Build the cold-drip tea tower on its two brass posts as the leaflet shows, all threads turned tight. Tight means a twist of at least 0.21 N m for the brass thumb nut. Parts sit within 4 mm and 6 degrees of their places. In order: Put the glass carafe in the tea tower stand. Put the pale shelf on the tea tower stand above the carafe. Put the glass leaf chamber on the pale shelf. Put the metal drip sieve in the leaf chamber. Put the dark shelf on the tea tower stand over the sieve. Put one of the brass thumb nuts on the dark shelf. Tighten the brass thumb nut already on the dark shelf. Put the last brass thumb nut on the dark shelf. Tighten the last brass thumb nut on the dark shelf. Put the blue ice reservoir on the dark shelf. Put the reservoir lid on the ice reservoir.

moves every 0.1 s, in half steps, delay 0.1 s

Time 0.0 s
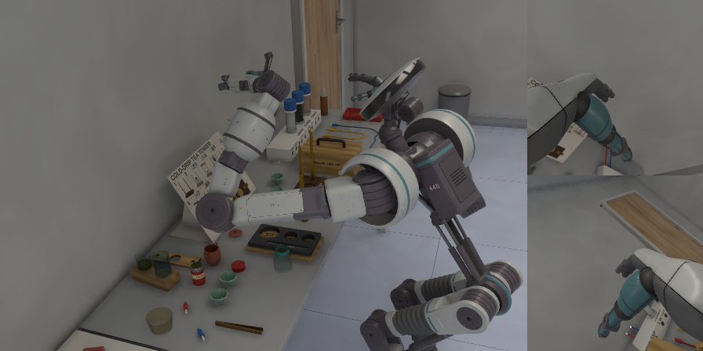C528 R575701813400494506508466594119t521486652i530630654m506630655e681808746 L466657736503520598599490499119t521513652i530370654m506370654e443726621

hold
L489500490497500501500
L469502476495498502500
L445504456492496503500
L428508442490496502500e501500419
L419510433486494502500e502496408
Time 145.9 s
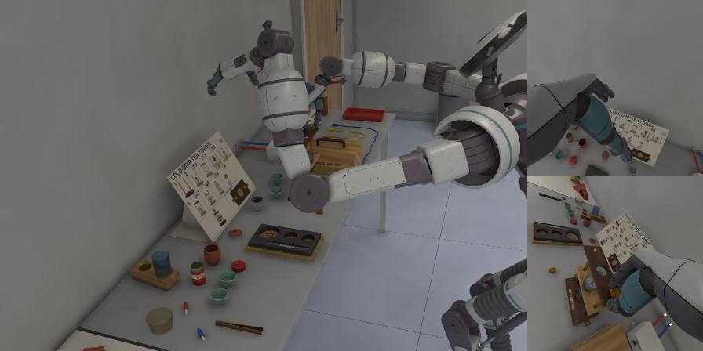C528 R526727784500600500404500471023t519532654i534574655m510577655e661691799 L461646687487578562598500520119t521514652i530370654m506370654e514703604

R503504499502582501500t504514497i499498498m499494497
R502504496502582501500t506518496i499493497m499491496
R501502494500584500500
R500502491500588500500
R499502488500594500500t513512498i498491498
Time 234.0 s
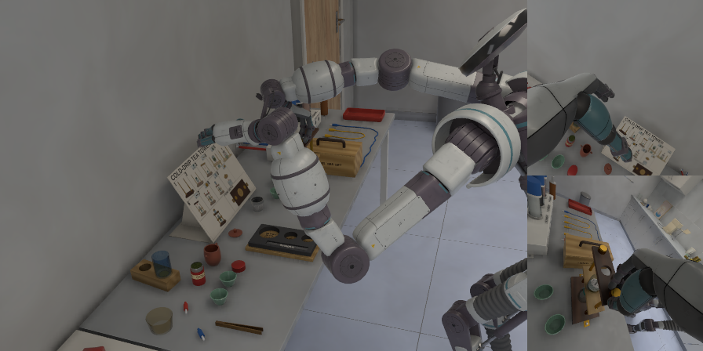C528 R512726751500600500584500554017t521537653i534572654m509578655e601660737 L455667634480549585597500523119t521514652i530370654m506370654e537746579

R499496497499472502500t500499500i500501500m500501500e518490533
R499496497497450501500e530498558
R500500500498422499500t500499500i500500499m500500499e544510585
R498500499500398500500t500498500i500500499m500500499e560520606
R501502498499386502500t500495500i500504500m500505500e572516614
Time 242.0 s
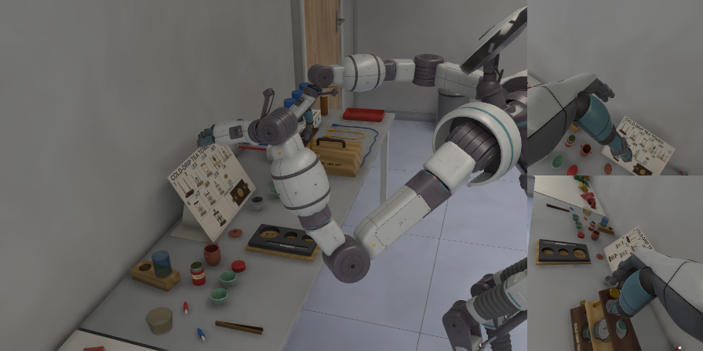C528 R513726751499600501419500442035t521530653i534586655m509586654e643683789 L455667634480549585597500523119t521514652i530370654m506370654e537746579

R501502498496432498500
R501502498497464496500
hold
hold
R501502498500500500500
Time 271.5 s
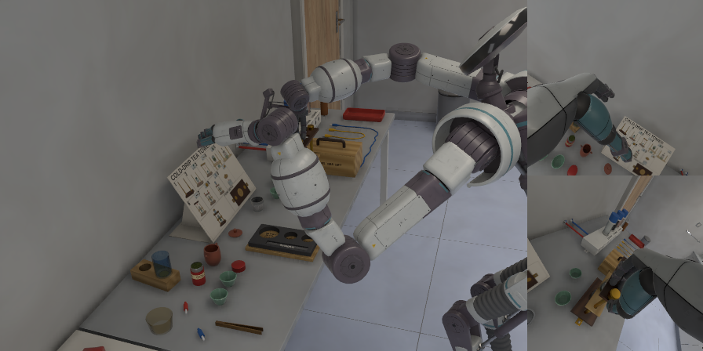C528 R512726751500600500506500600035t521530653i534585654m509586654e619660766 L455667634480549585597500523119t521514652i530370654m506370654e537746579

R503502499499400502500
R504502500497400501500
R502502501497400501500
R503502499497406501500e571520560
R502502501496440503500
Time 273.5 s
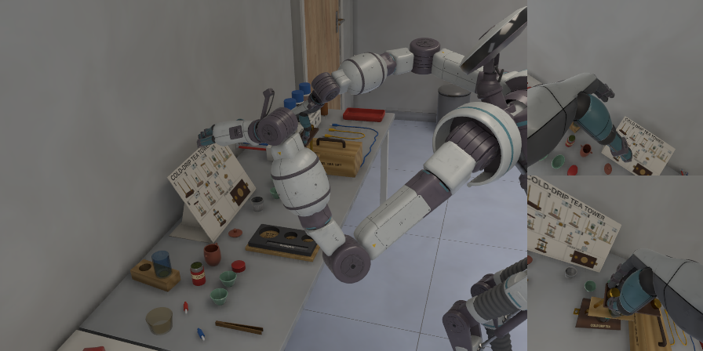C528 R513726750500600499422500563019t520537653i534575655m509578655e638664785 L455667634480549585597500523119t521514652i530370654m506370654e538746579

R498502499500534500500t502510498
R498502499502524501500i499494499m500495499
Rt503511497m499494498
Rt504512497
Rt504513497i498494498
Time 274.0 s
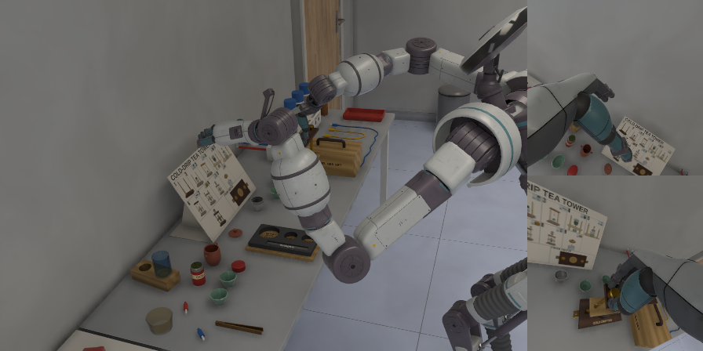C528 R512726750500600500436500577018t519537653i534574655m509577654e634663781 L455667634480549585597500523119t521514652i530370654m506370654e537746579

R500502500501504498500t504514497m500494498
R499502502501524498500t504515496i498493497m500493497
R499502502500546500500e464492469
R497502501500560500500t503517495i499492497m500493497
R497500501501558498500
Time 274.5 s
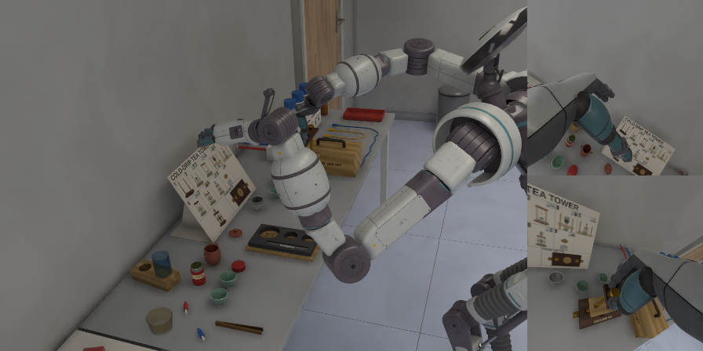C528 R512727751499600499454500589018t520537653i534575654m509576654e628662776 L455667634480549585597500523119t521514652i530370654m506370654e537746578

R498500499501538498500t503519495i499491498m500492497
hold
Rt505521494i498491497m499491496
hold
Rt505522493i498490496m499490495
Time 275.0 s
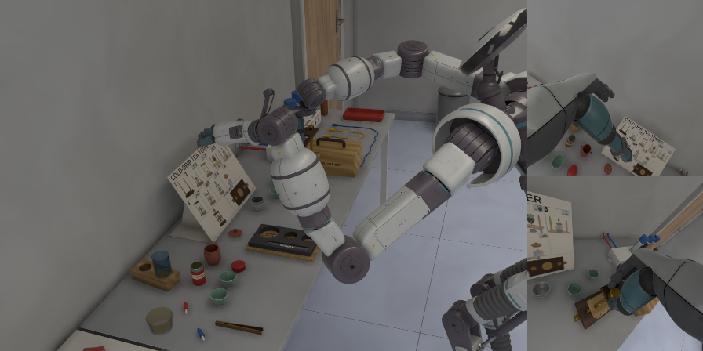C528 R512726750500600500475500597017t519537653i534574655m509577654e624663772 L455667634480549585597500523119t521514652i530370654m506370654e537746578

Rt505523493
R499500502500514500500t505524492i498489496m500489495
R499500502500538500500e470504470
R497500501500544500500t505526491i497489496
R498500499501528498500
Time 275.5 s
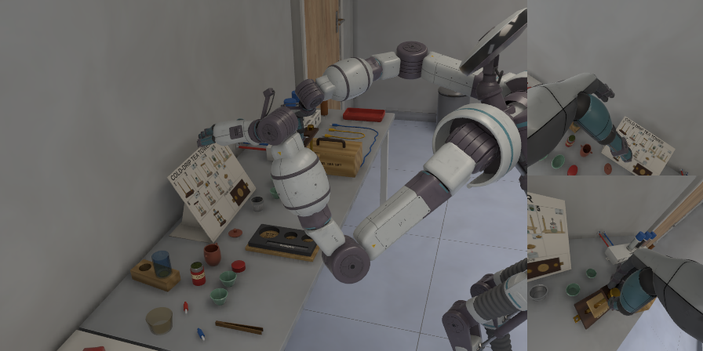C528 R512727750500600500490500600017t519538653i535574654m509577654e620664768 L455667634480549585597500523119t521514652i530370654m506370654e537746578

Rt507527491i497488496m499487495
Rt507528491
hold
R499500502500500500500
R499500502500504500500
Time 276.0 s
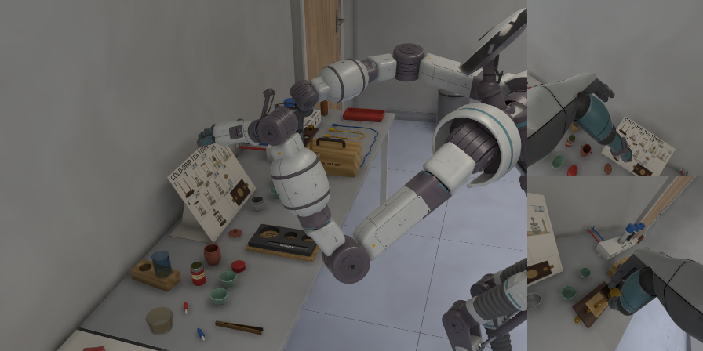C528 R512727750500600500497500600017t519538653i534574654m509577654e619664767 L455667634480549585597500523119t521514652i530370654m506370654e537746578

R499500502500524500500
R499500502500548500500e469510463
R497500501500560500500
R497500501500558500500
R498500499500538500500t508528490m499486494
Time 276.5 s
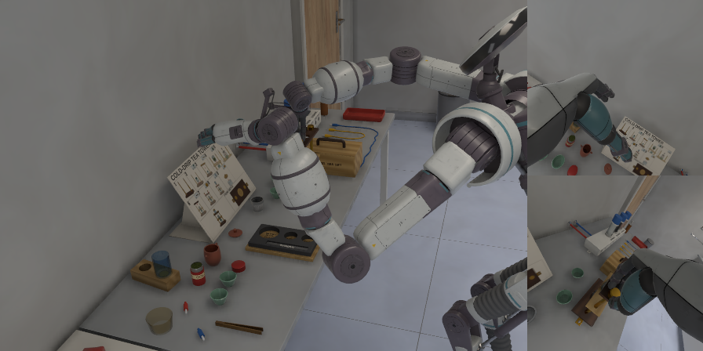C528 R512727750500600500529500596017t518538653i534573654m509577654e612667759 L455667634480549585597500523119t521514652i530370654m506370654e537746579

hold
Rt511528491
hold
R500500500500506500500
R500500500500528500500e482494474
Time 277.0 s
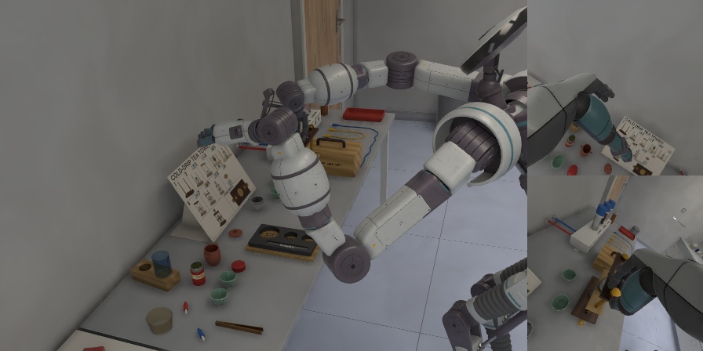C528 R512727750500600500539500592017t517538653i534573654m509578654e611668757 L455667634480549585597500523119t521514652i530370654m506370654e537746579

R500500500500546500500e469478452
R500500500500538500500t512528490
R500498500
hold
Rt513527491m499484493
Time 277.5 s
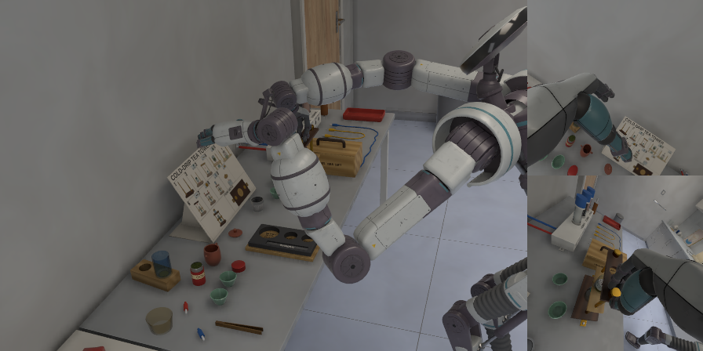C528 R512727750500600500559500581016t518539653i534573654m509578655e607665751 L455668634480549585597500523119t521514652i530370654m506370654e538746579

R500500500500506500500e497492492
R500500500500526500500e484478468
R501500498500546500500e473472445
R501498498500538500500
hold
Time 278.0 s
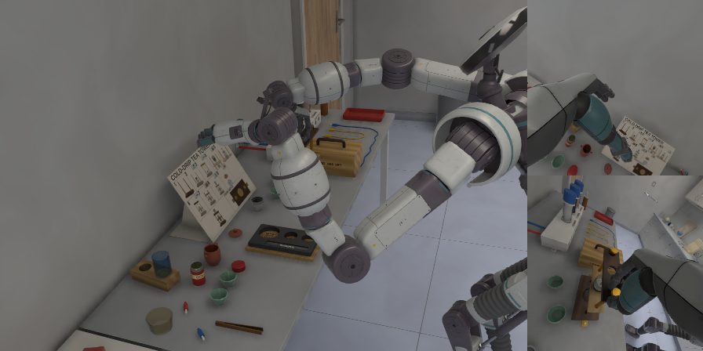C528 R512727751499600500574500568016t522539653i534572654m509578654e604661743 L455667634480549585597500523119t521514652i530370654m506370654e538746579

Rt506527490
hold
R502498496500502500500
hold
Li502500500m501500500
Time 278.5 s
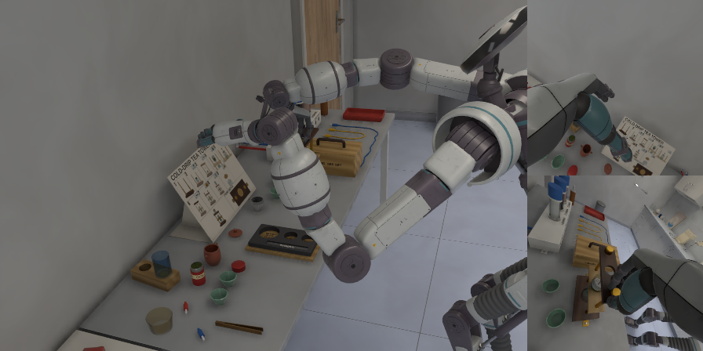C528 R512727751500600500576500565015t522539653i534571654m509579654e603662743 L455668634480549585597500523119t521514652i530370654m506370654e538746579

Li503500500m502500500
Li503500500m503500500
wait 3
Rt505527491i498491497m498483493
Rt503520494i498493498m499487495 L501502498t500499500i500504501m500502500
Rt501507498i499498499m500495498 L494522495498492499500t500495501i500508501m500505500
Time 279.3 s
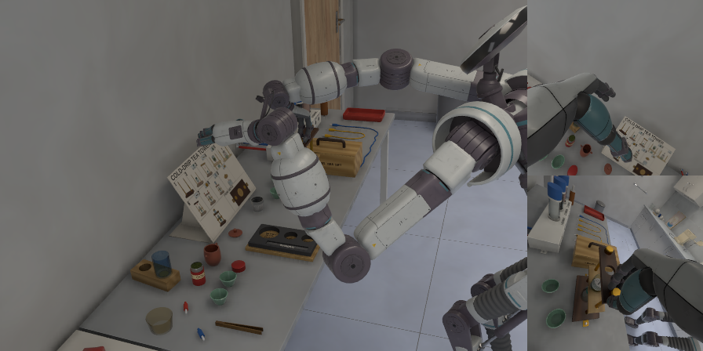C528 R512727751500600500576500565015t522539653i534571654m509579654e603662743 L455667634480549585597500523119t521514652i533371654m509370654e538746579

R504494497t501500500i500501500m501500500 L482546491496482498500t500492501i501511501m500508500
R504472497t501500500m500501500e503476495 L470574488495472497500t500490501i501511500m500510500
R505446503500502500500t501500500i500501500e505452489 L463590485495468497500t500489501i500510500m500511500
R518422524505506504500t500500499m500501500e521440512 L461598484495466497500t500489500i500510500m500511500
R531416550511510510500t500497500i500507500m500504500e537434538 L459596485494466499500t500489500i500509500m500511500
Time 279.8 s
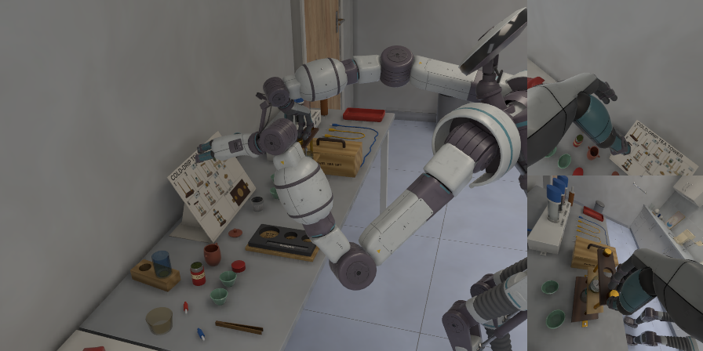C528 R513720751499600500576500565018t522538653i534573654m509580655e605654743 L448684631465553577591500541095t522501653i534387655m509383654e545757579

R546426571513514510500t500493500i500511500m500507500e552436553 L459600489495466497500t500490500i500504500m500505500
R554434578513514510500i500511500 L457600493495466497500t500496500i500503500m500505500
R560438579514514509500m500502500 L454600489495466496500t500501500i500499500m500501500
R565448577514512509500 L452604488494466495500t500496500i500503500m500504500
R571454578512512508500e572436549 L452600488495466496500t499500500i500501500m500501500
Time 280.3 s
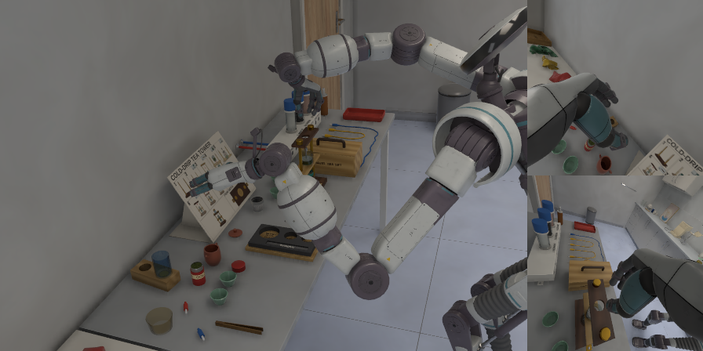C528 R525702770491599513583500556034t522531653i534585654m509586655e620640759 L436709627446557562575500566079t522492653i534393655m509392654e555768583

R578462579513512506500e575426538 L451600490495466496500t500499500
R583468577511510505500e579434539 L452600493495466496500t500492500i500504500m500505500
R584476575509508504500e581458549 L450598494495464496500t500499500i500500499m500501500
R588486577509508504500e581472554 L448600498496462494500t500497500i500501500m500502500
R588494577507508503500e583480553 L447600499496462494500t500503500i500498500m500499500
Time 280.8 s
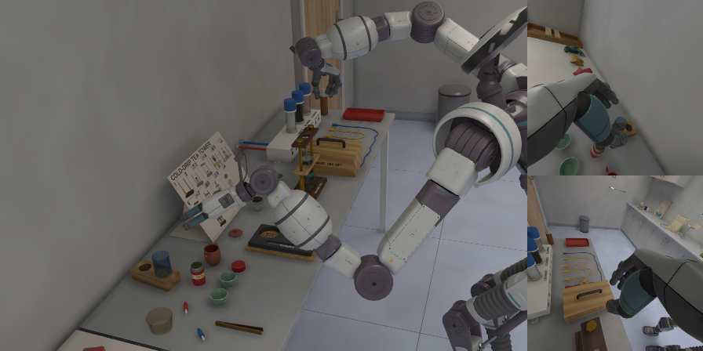C528 R545693790486596524587501548034t522531653i534585654m509585655e641626771 L423734623433561542553500585070t522486654i534397654m509396654e558774593

R591498574507508503500e588484553 L447598499496462494500
R593502571507508503500e586488547 L452594499496464494500
R594502569508506502500e588488544 L458574500496470494500
R594504567506506501500e587494541 L471554502497478496500
R594504567504506502500e588494537 L484526501498488499500
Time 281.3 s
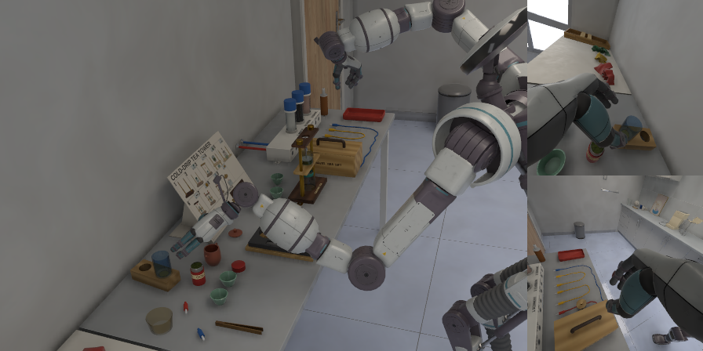C528 R568693809485594531590500543034t522531653i534585654m509585655e664622783 L411756622428566520527500596073t521488654i534395655m509395654e555774605

R597506566504506502500e593502537 L496514500
R598502564505504503500e597510539 L498498499500498500500
R599502562506504501500
R598500564506504501500
R596500563504504500500e594506520
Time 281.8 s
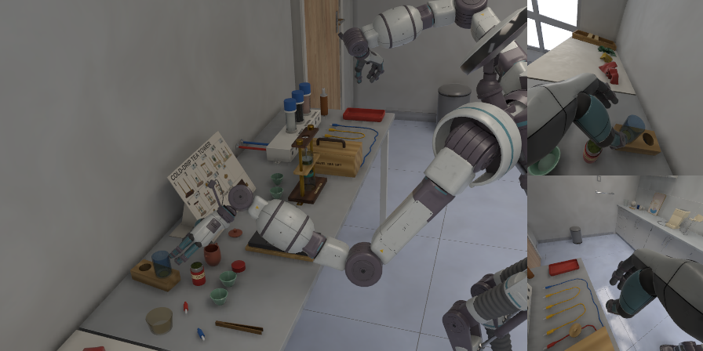C528 R593694826484592536592501540034t522531653i534585654m509585655e688624792 L410758622427566517523500597073t522489654i534395655m509395654e555773607

R597500561504504502500e596508517
R599498558504504502500
R601498557504504502500e602532519
R601496559504504500500e603554525
R602496560
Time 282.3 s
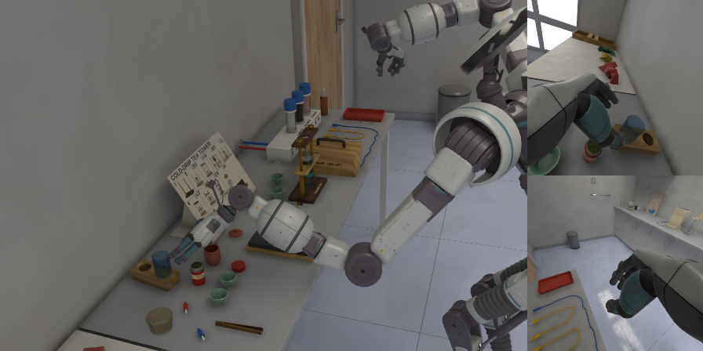C528 R618693841483590540593501537034t522531653i534585654m509585655e714631797 L410759622427566517523500597073t522489654i534395655m509395654e555774607

R601496559504502500500e600554512
R600494556504502502500e599554507
R600494554504504502500e595552501
R600492554e589556498
R595494552504502500500
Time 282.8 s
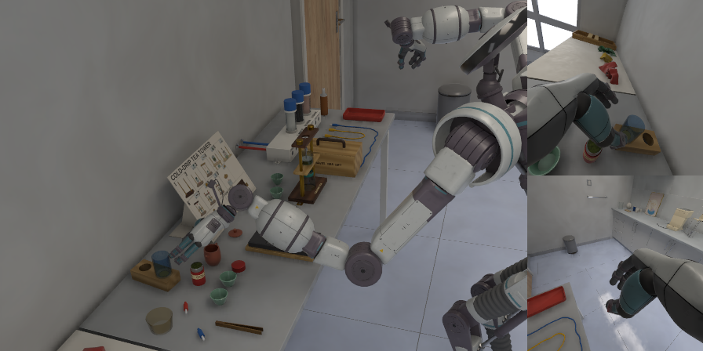C528 R644692856483589542594501535034t522531653i534585654m509585655e739645798 L410759622427566517523500597073t522489654i534395655m509395654e555774607

R576494540
R552496527
R523496511
hold
hold
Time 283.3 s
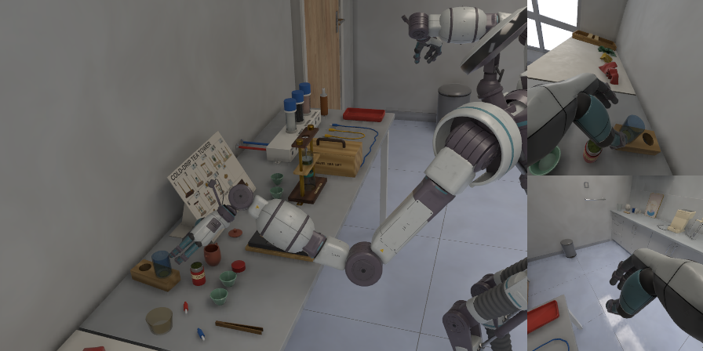C528 R659691863484589543594500535034t522531653i534585654m509585655e749650797 L410758622427566517523500597073t522489654i534395655m509395654e555773607

hold
hold
hold
L485514504
L464532510
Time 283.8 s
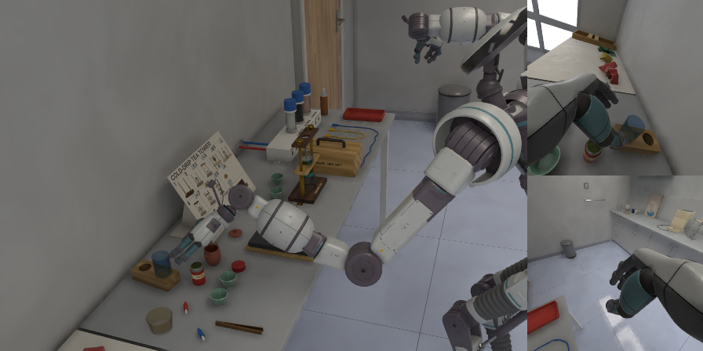C528 R659691863484588544594500534034t522531653i534585654m509585655e749650797 L409759622427566517523500597073t522489654i534395655m509395654e554773607

L444550515
L439556517
L444550515502500501500
L457538511
L465530508
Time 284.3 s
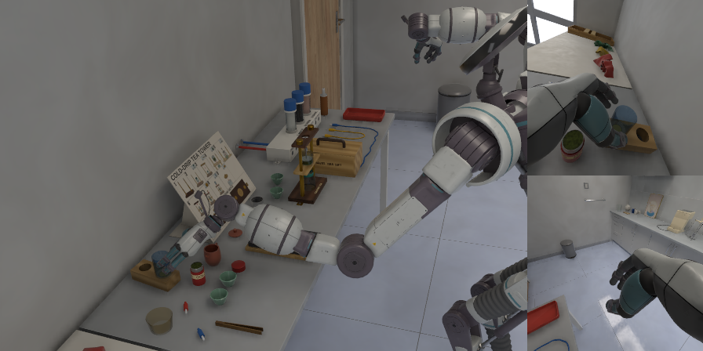C528 R658691863484588544594500534034t522531653i534585654m509585655e749650797 L396771626427566517523500597073t522489654i534395655m509395654e548768613

L471526506500500500500
L482518505
hold
hold
hold
